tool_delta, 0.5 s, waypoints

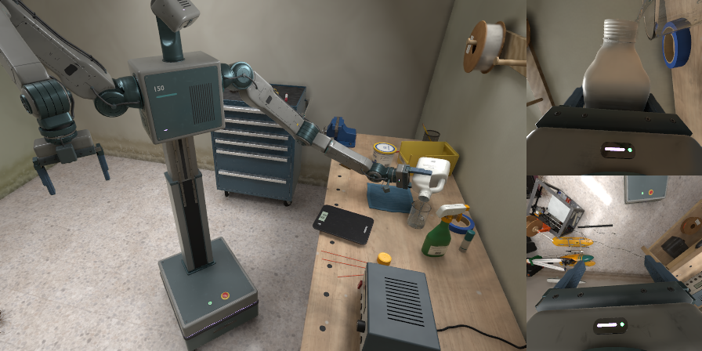R -452 431 625, 0 100 0, 87 0 50, 110. L 676 727 1054, 83 -16 -53, 32 92 23, 85. Camera 1768, 0 55 83, 100 0 0

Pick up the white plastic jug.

R500500500500500500500 L504490501500502511496
